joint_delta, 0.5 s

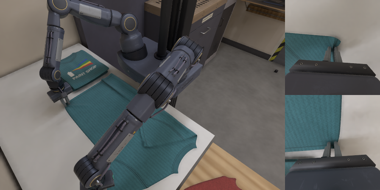R joints 15 59 14 85 -49 45 -60, 536 -221 14, 0 0 -100, 100 0 0, 11. L joints 11 76 4 41 -26 63 -119, 662 274 15, 0 0 -100, 85 -52 0, 10. Torso joints 572. Base. Camera 668 495 756, -48 -45 -75, -69 73 0

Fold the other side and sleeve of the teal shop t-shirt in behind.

R501496495515495488506490 L505490498526498482503497 B500500500
